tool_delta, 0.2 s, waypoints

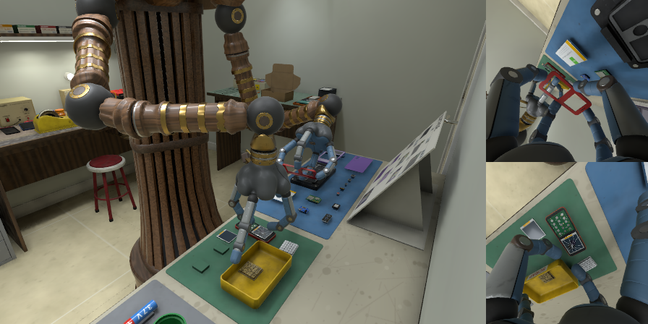R 48 437 582, 0 100 -1, 91 0 -42, 33, tips 0 -26 163, 146 0 158, 0 26 163, -145 0 159. L 184 385 798, -45 57 -69, 38 82 43, 41, tips 0 30 177, 62 -1 178, 0 -31 178, -61 1 178. Camera 484, 0 41 91, 100 -1 0

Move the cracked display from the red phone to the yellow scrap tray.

R517497501500501523501t500500500i500500500m500500500r499500499 L500500500500500500485t501473485i447499477m501544470r553498476
